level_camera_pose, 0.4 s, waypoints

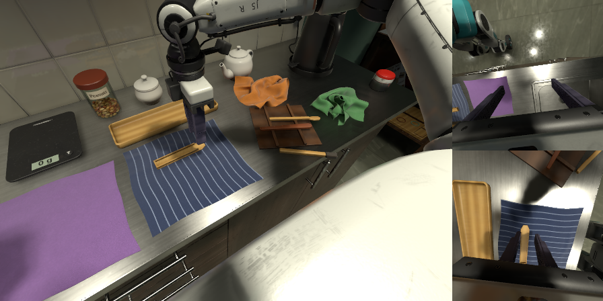R -74 372 370, 0 100 0, 47 1 -88, 38. L -497 187 -103, 0 100 0, -85 0 -53, 128. Base. Head -32 50. Camera 1347, 0 77 64, 100 0 0
R481593343500600500547501412038 L376547224500600500415500447128 B500500500 E500500

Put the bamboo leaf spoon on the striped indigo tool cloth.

R520591357500600500523500403038 E501500
